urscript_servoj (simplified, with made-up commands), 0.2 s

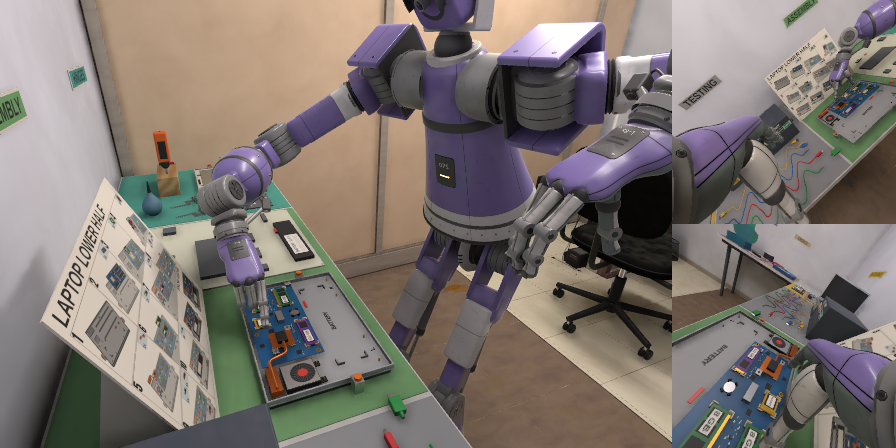R joints 71 36 -65 85 87 -57 -39, 491 -57 60, -7 7 -100, 27 96 4, 72, tips 15 -12 123, 15 106 124, 6 44 74, -10 41 66. L joints 86 116 -58 127 113 -55 -14, 324 381 317, 0 0 -100, -90 44 0, 96, tips 15 12 123, 21 -106 124, 4 -106 125, -13 -107 122. Torso joints 476. Base. Camera 750 538 528, -54 -72 -43, -80 60 -1
right: servoj([1.2406, 0.6214, -1.1342, 1.4871, 1.5124, -0.9910, -0.6752])
right: rq_move(64)
right: set_thumb([0.015, -0.012, 0.123])
right: set_index([0.015, 0.106, 0.124])
right: set_middle([0.006, 0.044, 0.074])
right: set_ring([-0.010, 0.041, 0.066])
left: servoj([1.4978, 2.0237, -1.0156, 2.2193, 1.9644, -0.9625, -0.2464])
left: rq_move(0)
left: set_thumb([0.015, 0.012, 0.123])
left: set_index([0.021, -0.106, 0.124])
left: set_middle([0.004, -0.106, 0.125])
left: set_ring([-0.013, -0.107, 0.122])
set_torso([0.476])
set_base([0.000, 0.000, 0.0000])

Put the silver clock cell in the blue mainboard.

right: servoj([1.2383, 0.6567, -1.1213, 1.5206, 1.5111, -0.9911, -0.6474])
right: rq_move(87)
right: set_thumb([0.015, -0.004, 0.124])
right: set_index([0.015, 0.098, 0.125])
right: set_ring([-0.010, 0.040, 0.065])
left: servoj([1.4980, 2.0244, -1.0151, 2.2210, 1.9637, -0.9623, -0.2450])
